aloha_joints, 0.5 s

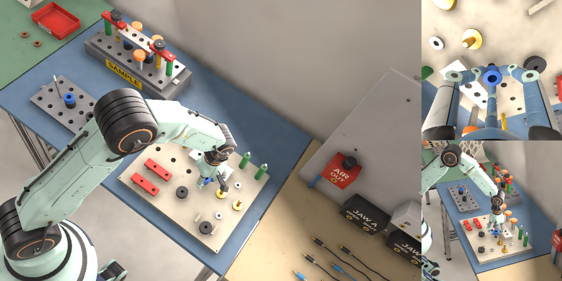R joints 26 30 102 5 41 -150, 436 -223 42, 0 0 -100, -50 86 0, 29, tips 0 -20 146, 20 12 146, -20 12 146. Torso joints 280. Base. Camera -61 -377 1149, 48 18 -86, 57 -81 16
[0.459, 0.529, 1.779, 0.091, 0.717, -2.623, 0.20, 0.000, -0.020, 0.146, 0.020, 0.012, 0.146, -0.020, 0.012, 0.146, 0.280, 0.000, 0.000, 0.000]

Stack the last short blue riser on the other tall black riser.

[0.341, 0.353, 1.885, 0.065, 0.777, -2.584, 0.10, 0.000, -0.006, 0.140, 0.002, 0.001, 0.137, -0.002, 0.001, 0.137, 0.280, 0.000, 0.000, 0.000]
